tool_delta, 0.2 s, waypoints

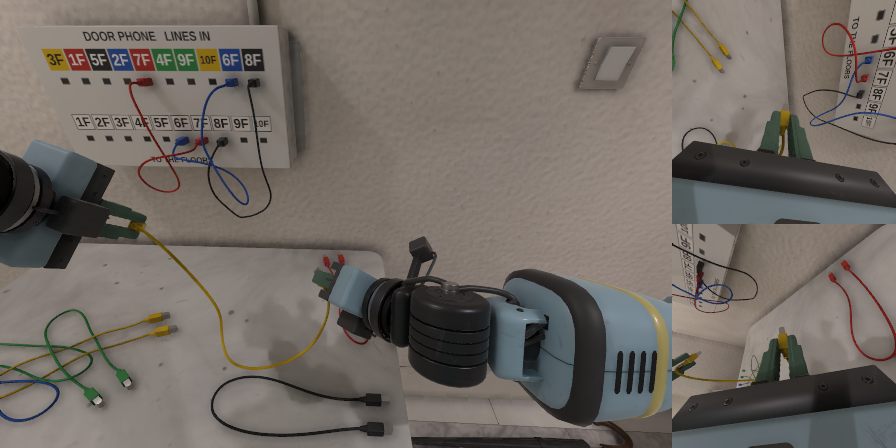R -16 297 325, -58 37 73, 71 67 22, 12. L -270 189 314, 7 66 75, 34 -72 60, 12. Base. Head 2 31. Camera 1206, 0 51 86, 100 0 0

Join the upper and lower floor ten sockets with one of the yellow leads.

R500500499500500500488 L499500499500500500488 B528515493
